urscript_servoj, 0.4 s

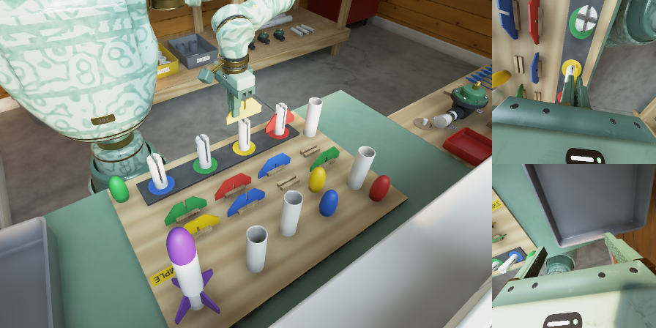R joints 115 51 -101 106 -114 108 -161, 478 -254 249, 0 0 -100, 0 -100 0, 110. L joints 96 81 -94 139 117 -104 9, 323 316 167, -1 0 -100, -99 -15 1, 3. Torso joints 306. Base. Camera 910 68 620, -63 30 -71, 43 90 1
servoj([2.0014, 0.8972, -1.7703, 1.8482, -1.9953, 1.8790, -2.8115]) # right
rq_move(0) # right
servoj([1.6731, 1.4157, -1.6475, 2.4316, 2.0497, -1.8107, 0.1651]) # left
rq_move(247) # left
set_torso([0.306])
set_base([0.000, 0.000, 0.0000])

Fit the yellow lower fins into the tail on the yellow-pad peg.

servoj([1.6121, 1.4085, -1.6706, 2.4192, 1.9506, -1.7459, 0.1369]) # left
rq_move(254) # left
